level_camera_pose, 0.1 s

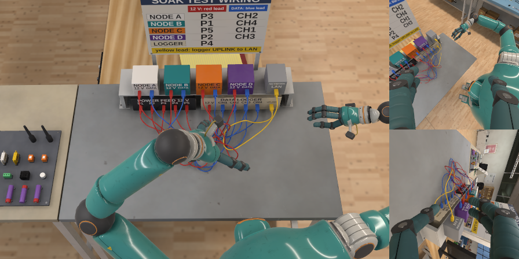R 384 1370 829, -89 43 16, -44 -90 -3, 54, tips 0 -36 145, 12 35 146, -12 35 146. L 52 1019 544, 48 78 41, 65 0 -76, 126, tips 0 75 145, 12 -74 147, -12 -74 147. Base. Camera 2433, -2 86 50, 100 2 0
R596842457411543516456410497054t500500500i500500500m500500500 L513755386548578541565500424126t500500500i500500500m500500500 B500500500

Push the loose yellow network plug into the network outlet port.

R598840453414549514450413498055
